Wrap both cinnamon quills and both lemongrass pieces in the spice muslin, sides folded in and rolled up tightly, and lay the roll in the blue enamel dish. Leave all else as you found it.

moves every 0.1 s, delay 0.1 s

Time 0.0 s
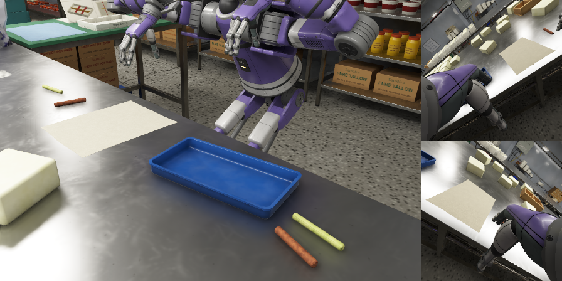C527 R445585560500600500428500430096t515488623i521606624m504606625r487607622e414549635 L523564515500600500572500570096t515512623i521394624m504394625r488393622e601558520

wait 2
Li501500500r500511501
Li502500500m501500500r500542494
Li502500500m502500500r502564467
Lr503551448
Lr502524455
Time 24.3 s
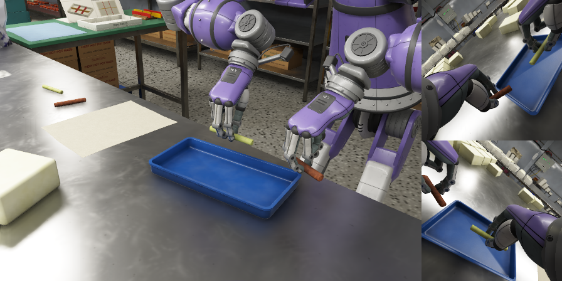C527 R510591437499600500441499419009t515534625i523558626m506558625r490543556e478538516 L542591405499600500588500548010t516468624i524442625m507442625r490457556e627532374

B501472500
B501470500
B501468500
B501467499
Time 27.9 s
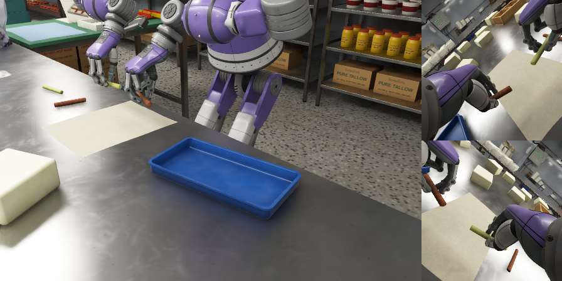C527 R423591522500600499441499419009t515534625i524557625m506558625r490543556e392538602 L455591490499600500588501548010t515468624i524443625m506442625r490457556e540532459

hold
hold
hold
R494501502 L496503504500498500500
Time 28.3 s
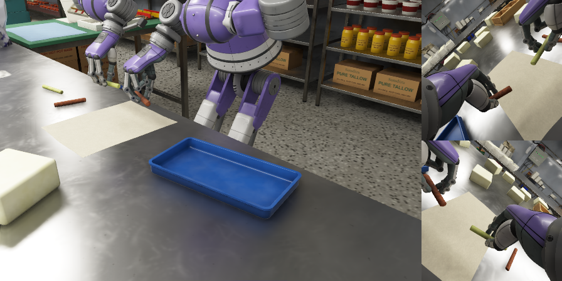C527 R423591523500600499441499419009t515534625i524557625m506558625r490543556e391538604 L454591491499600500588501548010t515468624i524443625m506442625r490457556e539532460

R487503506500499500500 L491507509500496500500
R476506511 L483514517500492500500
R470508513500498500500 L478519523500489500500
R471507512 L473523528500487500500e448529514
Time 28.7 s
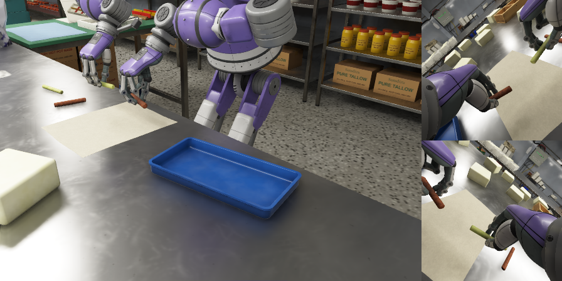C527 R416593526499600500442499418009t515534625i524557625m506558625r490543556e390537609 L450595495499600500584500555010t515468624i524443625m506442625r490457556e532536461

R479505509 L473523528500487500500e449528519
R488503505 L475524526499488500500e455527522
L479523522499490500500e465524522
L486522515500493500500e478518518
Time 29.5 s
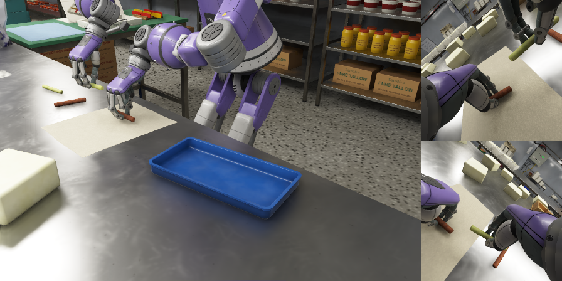C527 R409595529499600500443499418009t515534625i524557625m506558625r490543556e390535618 L436611509500600499569501572010t515468624i524443625m506442625r490457556e506554474

hold
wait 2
L500500500t501495499i499503499m500503499
Lt501500500i500501500m500501500
Lt500501500i500499500m500499500
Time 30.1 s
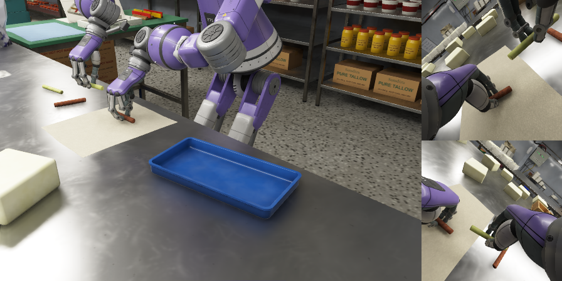C527 R409595529499600500443499418009t515534625i524557625m506558625r490543556e390535618 L436612509500600499569501572011t515468624i524442625m506442625r490457556e506554474

Lt500501500i500498500m500498500
Lt500502500i500497500m500497500
hold
Li500497500m500497500r500501501
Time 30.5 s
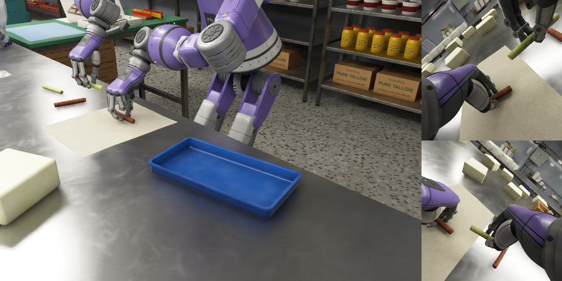C527 R409595529499600500443499418009t515534625i524557625m506558625r490543556e390535618 L436612509500600499569501572015t515470624i524440625m506440625r490457556e506554474

Lt500499500i500497500r500501505
Lm500498500r500501505
Lr500501505
Lr500501505
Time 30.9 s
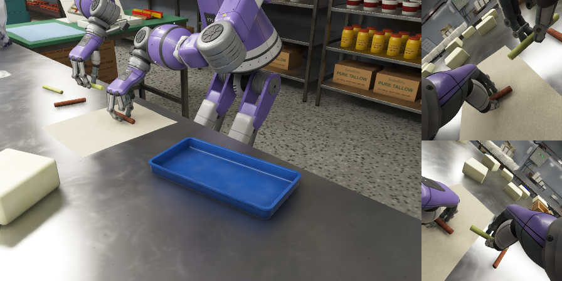C527 R409595529499600500443499418009t515534625i524557625m506558625r490543556e390535618 L436612509500600499569501572018t515470624i524437626m506437625r490458561e506554474

Lr500501504
Lr500501503
hold
hold
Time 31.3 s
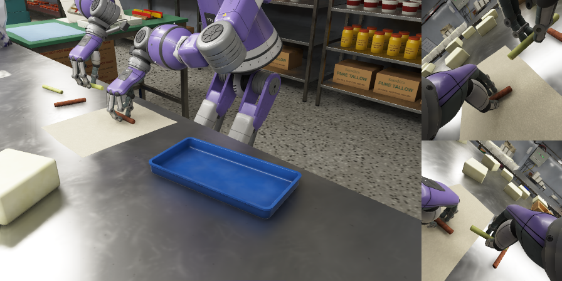C527 R409595529499600500443499418009t515534625i524557625m506558625r490543556e390535618 L436612509500600499569501572018t515470624i524437626m506437625r490460565e506554474

L500493500
L501486498
R502500499501500499500 L505477491500502500500
R505502495502501498500 L512472482500505500500e518478481
R513504486506504495500 L520472470500508500500e535471475
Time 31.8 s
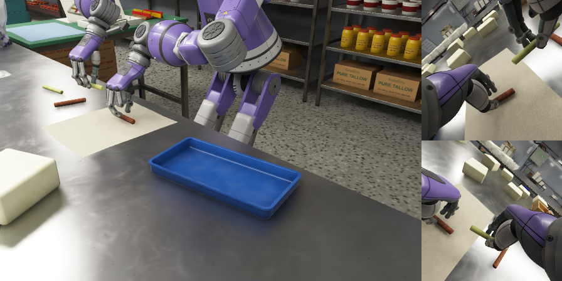C527 R409595529500600500443500418009t515534625i524557625m506558625r490543556e390535617 L437607508500600499570501572018t515470624i524437626m506437625r490460566e507552472

R521508477510507491500 L526477461500510500500e550468474
R531511467514509487500 L530482454501511500500e562468478
R536516462517511485500e510512429 L531487454501512500500e564469485
R537518462517511485500e517512431 L526491461500510500500e554475493
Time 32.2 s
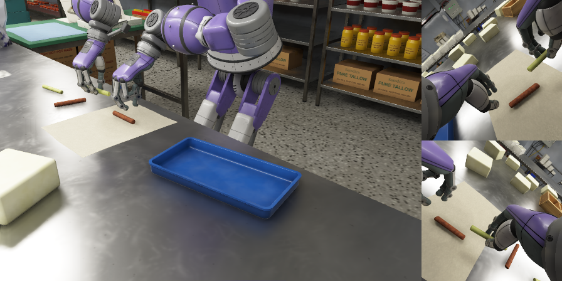C527 R417598521512598512437517424009t515534625i524557625m506558625r490543556e391538601 L447597494499600500579501562018t515470624i524437626m506437625r490460566e526540462

R534521465516510486500e522513441 L519494470500507500500e540481498
R525523475511507490500 L511497483500504500500
R515522484507505494500 L504499493
R507518493
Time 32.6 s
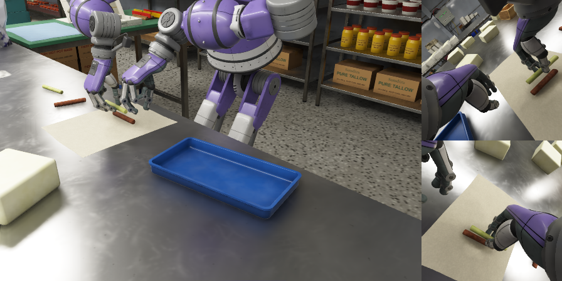C527 R432606508533590530434545440009t515534625i524557625m506558625r490543556e398543577 L455595481499600500585501553018t515470624i524437626m506437625r490460566e543532461

R502512498 L500500500500500500500
R500506500499500500500
hold
R499500500
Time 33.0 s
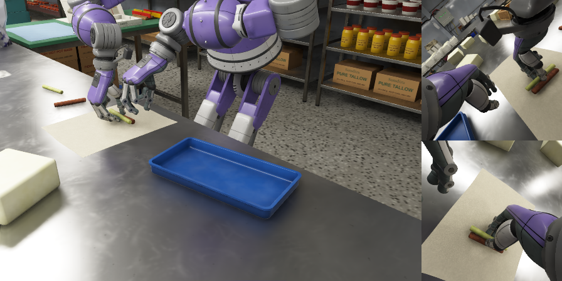C527 R434611506536588531434548442009t515534625i524557625m506558625r490543556e401546574 L455594481499600500585501552018t515470624i524437626m506437625r490460566e544532461

hold
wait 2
Rt501506499i499496499m500497499
Rt500501500i500499500m500499500
Rt500499500i500501500m500501500
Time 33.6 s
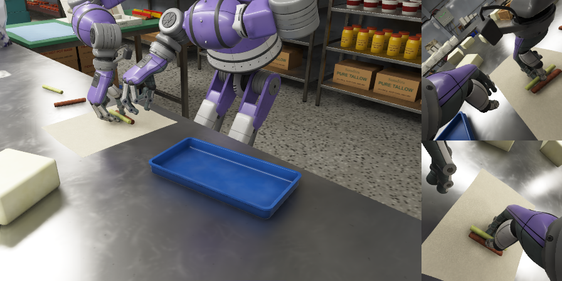C527 R433611506536588531434548442009t515534625i524557625m506558625r490543556e401546574 L455595481499600500585501552018t515470624i524437626m506437625r490460566e544532461

Rt500499500i500502500m500502500
Rt500498500i500503500m500503500
Ri500503500m500503500
Rt500497500i500503500m500503500
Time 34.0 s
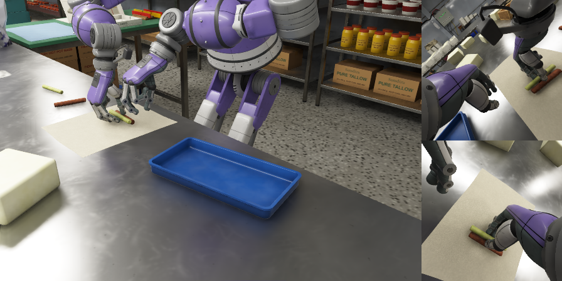C527 R433611506536588531434548442013t514531625i524560626m506560626r490543556e401546574 L455595481499600500585501552018t515470624i524437626m506437625r490460566e544532461

Ri500503500r500499504
Rt501499500m500502500r500499505
Rt501501500r500499505
Rt500501500r500499505
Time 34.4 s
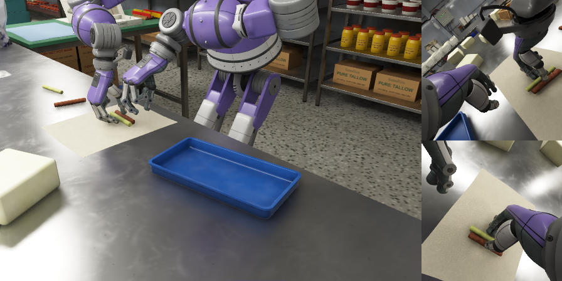C527 R433611506536588531434548442020t515529625i524563626m506563626r490542560e401546574 L455595481499600500585501552018t515470624i524437626m506437625r490460566e544532461

Rt500501499r500499505
Rr500499504
hold
hold
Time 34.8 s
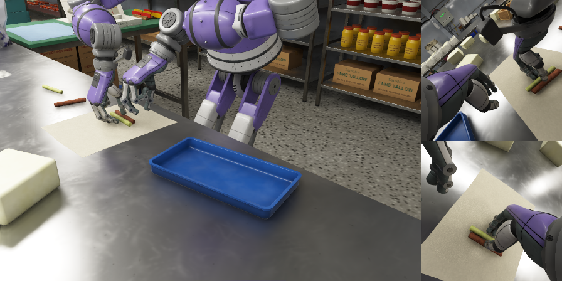C527 R433611506536588531434548442019t515530624i524564626m506564626r490540565e401546574 L455595481499600500585501552018t515470624i524437626m506437625r490460566e544532461

hold
R500494500t500495500i500505500m500505500
R499486501t500493500i500507500m500507500
R494477506499499501500
R487473513498499502500
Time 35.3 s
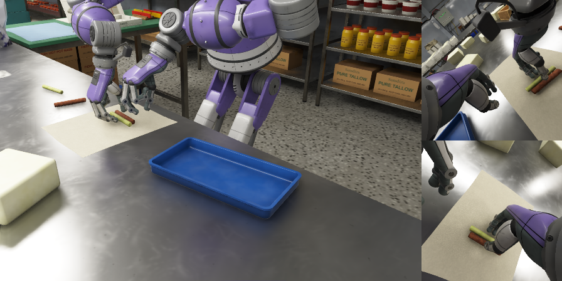C527 R433609506536588531434548442026t515526624i524567626m506568626r490540566e400546574 L455595481499600500585501552018t515470624i524437626m506437625r490460566e544532461

R476475522497498503500
R468481530496497504500t500499500e480483540
R463487535495496505500e481484549
R460492538494496505500e485486555
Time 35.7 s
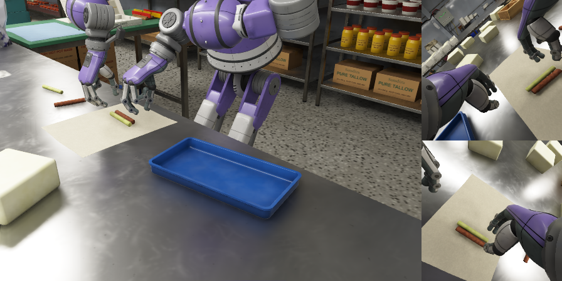C527 R425599514532591528433542438032t515523624i524570626m506571626r490540566e394540585 L455595481499600500585501552018t515470624i524437626m506437625r490460566e544532461

R459497540494496505500e490489558
R459499539494497505500e495488557 L500500500
R458500540494497506500
R459499538494496506500
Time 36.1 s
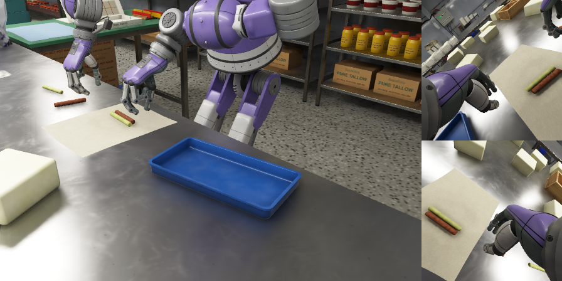C527 R408597530523595521434531432033t515523624i524570626m506571626r490540566e389534609 L455595481499600500585501552018t515470624i524437626m506437625r490460566e544532461

R460500539495496506500
R459500540494496506500
R460500538494497505500
R458500539494497505500
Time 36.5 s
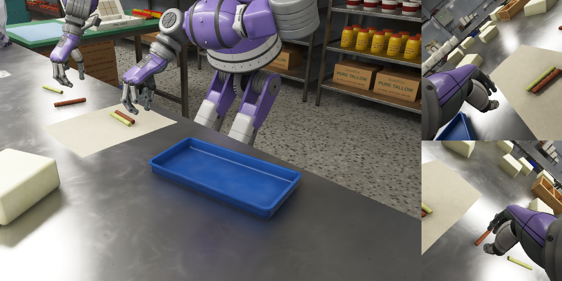C527 R389597548513598513436518425033t515523624i524570626m506571626r490540566e394528636 L455595481499600500585501552018t515470624i524437626m506437625r490460566e544532461

R459502539494497506500
R460504538494496506500
R462507537494496505500
R464509534495497505500
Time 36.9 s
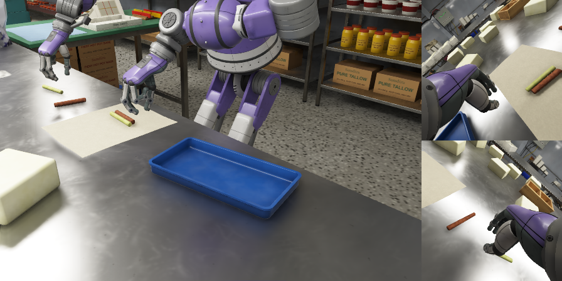C527 R374598561506600506439508421033t515523624i524570626m506571626r490540566e399523647 L455595481499600500585501552018t515470624i524437626m506437625r490460566e544532461

R472509527496498504500
R481506517497499503500
R491503508
hold
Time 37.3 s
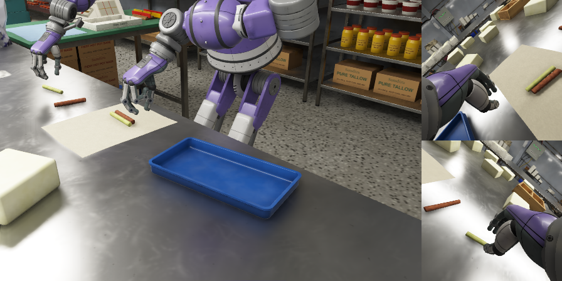C527 R362601572500600500441500419033t515523624i524570626m506571626r490540566e403520653 L455595481499600500585501552018t515470624i524437626m506437625r490460566e544532461

hold
hold
R500507499500499500500
R500514498500498500500
R500522498500497500500
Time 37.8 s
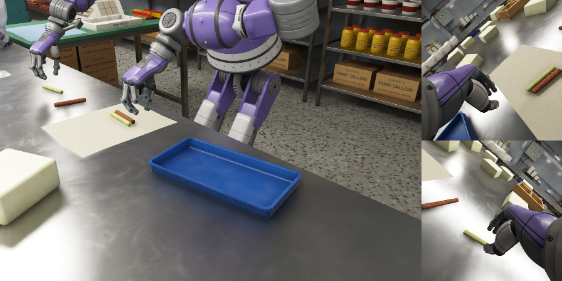C527 R361603573500600500442499419033t515523624i524570626m506571626r490540566e403521653 L455595481499600500585501552018t515470624i524437626m506437625r490460566e544532461

R499525498500497500500
R499521499
R500514500
R500507500
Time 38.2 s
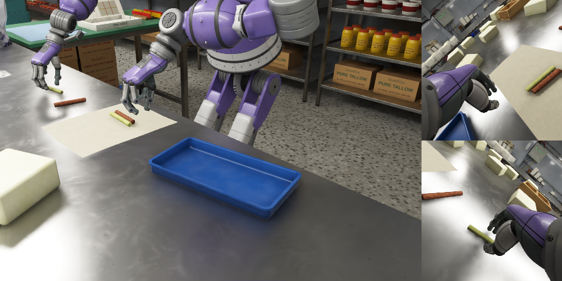C527 R361612572500600500445500417033t515523624i524570626m506571626r490540566e401525650 L455595481499600500585501552018t515470624i524437626m506437625r490460566e544532461

Re498499497
hold
hold
hold
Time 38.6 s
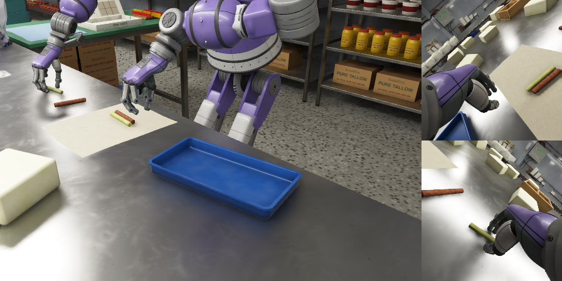C527 R361613572500600500444499417033t515523624i524570626m506571626r490540566e401524649 L455594481499600500585501552018t515470624i524437626m506437625r490460566e544532461

Rt500503500i500496499m500496499
Rt500505500i500493499m500494499
Ri500494500m500495500
Rt500504500i500496500m500496500
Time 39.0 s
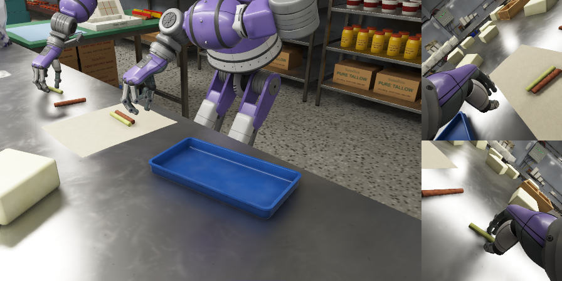C527 R361613572500600500444500417025t515526624i524566625m506567625r490540566e401525649 L455595481499600500585501552018t515470624i524437626m506437625r490460566e544532461

Rt500504500i500496500m500496500
Rt500504500i500495500m500495500
Rt500504500m500495500
Rt500504500i500495500m500495500
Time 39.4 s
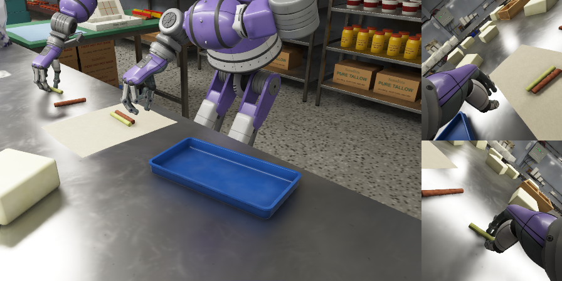C527 R361613572500600500444500417015t515531624i524560625m506561625r490540566e401525649 L455595481499600500585501552018t515470624i524437626m506437625r490460566e544532461

Rt500504500i500495500m500495500
Rt500499500i499500500m500495500
Rt500503499i499498499m500499499
Rt501508497i499497498m500499498r500500499
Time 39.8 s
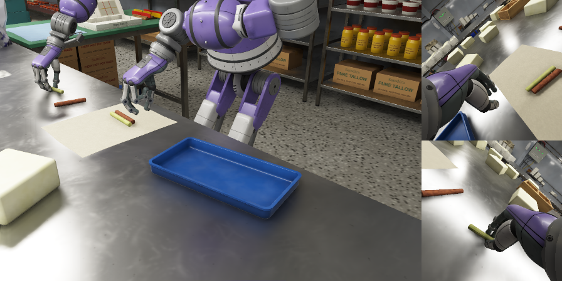C527 R361613572500600500444500417012t515531625i524558626m506557626r490540566e401524649 L455595481499600500585501552018t515470624i524437626m506437625r490460566e544532461

Rt501514496i499494498m500497498r500500497
Rm500496498
Rt501511497m500495498r500500497
Rt501510497r500500497
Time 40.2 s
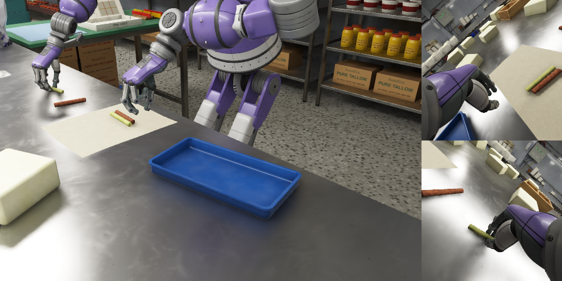C527 R361613572500600500444500417009t515534624i524558625m507558625r490540563e401524649 L455595481499600500585501552018t515470624i524437626m506437625r490460566e544532461

Ri499494498
Rr500500497
hold
R500499500r500501497
R500493500
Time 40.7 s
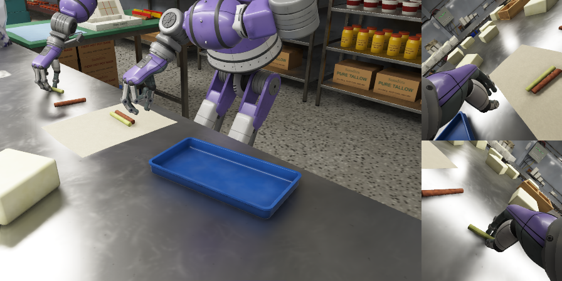C527 R361613572500600500444500417009t515534624i524558625m507558625r490540559e401525649 L455595481499600500585501552018t515470624i524437626m506437625r490460566e544532461

R501486500
R505477495501501500500t502510497r500501499
R511472489502502499500
R521474478503503497500
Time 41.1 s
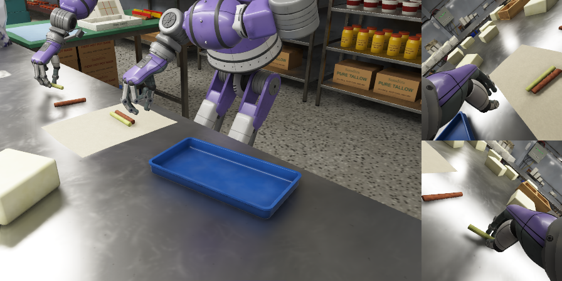C527 R362606571500600500444500417009t515534624i524558625m507558625r490542557e402522651 L455595481499600500585501552018t515470624i524437626m506437625r490460566e544532461

R531480470505504495500r500501499
R536487463506504494500
R539493461506504494500e484511471
R540498460506505494500e482512462
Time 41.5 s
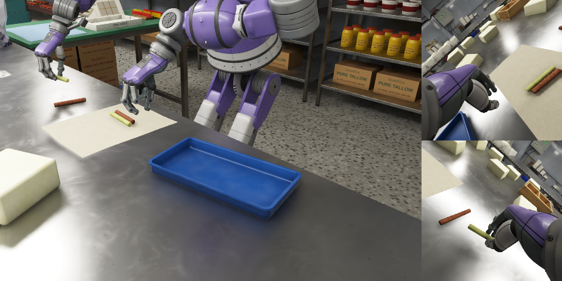C527 R373599560506600506440508420009t515534624i524558625m507558625r490543556e399524646 L455595481499600500585501552018t515470624i524437626m506437625r490460566e544532461

R540499460506505494500
R541500458507505494500
R541501459507505494500
R541501460506505494500
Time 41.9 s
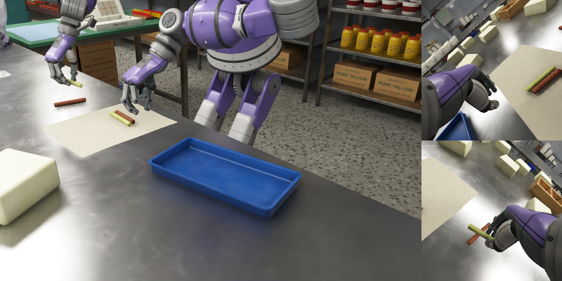C527 R390598544515598514436520426009t515534624i524558625m507558625r490543556e392529629 L455595481499600500585501552018t515470624i524437626m506437625r490460566e544532461

R541500460506505494500e495513444
R541500459506505494500e499511440
R540501460506505495500e503510441
R540504460506505494500e509511441
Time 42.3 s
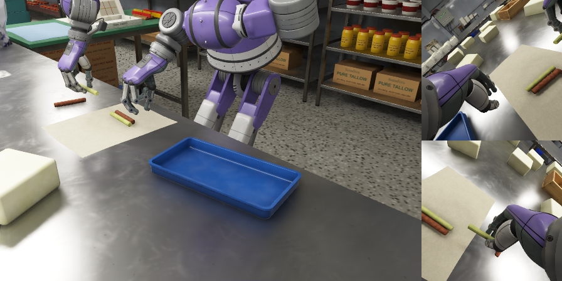C527 R407598528524595521433532433009t515534624i524558625m507558625r490543556e390535606 L455595481499600500585501552018t515470624i524437626m506437625r490460566e544532461

R539508462506505494500
R537514464506505495500
R532520469505504496500
R523522477503503497500
